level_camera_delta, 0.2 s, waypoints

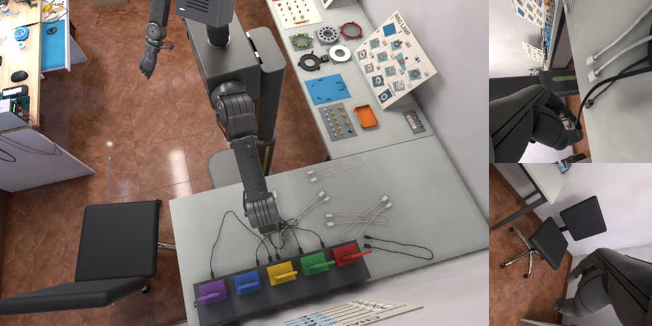R -463 1063 896, -43 90 4, -11 0 -99, 15, tips 13 20 105, 13 59 105, 6 37 62, -8 34 55, -18 33 50. L 37 1254 331, -61 71 35, -50 0 -87, 4, tips 13 -28 105, 14 -52 106, 5 -38 53, -8 -35 47, -18 -34 43. Base. Camera 2103, -1 93 38, 100 1 0

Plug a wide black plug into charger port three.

R500500500t500500500i500500500m500500499r500500500l500500499 L516494474500464500496t501485495i501514495m500500500r499499500l500499500 B500500500
